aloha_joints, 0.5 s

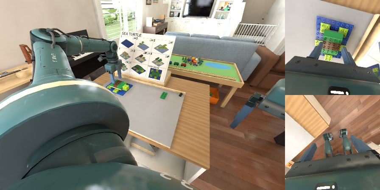R joints 104 17 -77 105 -72 103 -88, 352 -8 247, 0 0 -100, 0 -100 0, 110. L joints -3 102 -20 70 111 -74 89, 329 670 78, 1 -1 -100, 91 42 1, 60. Torso joints 327. Base. Head 52 40. Camera 81 67 465, 47 60 -64, 79 -61 0
[-0.045, 1.787, -0.344, 1.217, 1.937, -1.288, 1.559, 0.55, 1.821, 0.292, -1.336, 1.828, -1.254, 1.797, -1.541, 1.00, 0.327, 0.000, 0.000, 0.000, 0.910, 0.699]

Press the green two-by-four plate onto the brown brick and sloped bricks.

[-0.507, 1.916, 0.103, 1.429, 1.967, -1.201, 1.887, 0.55, 1.820, 0.293, -1.337, 1.828, -1.254, 1.796, -1.541, 1.00, 0.328, 0.000, 0.000, 0.000, 0.909, 0.699]
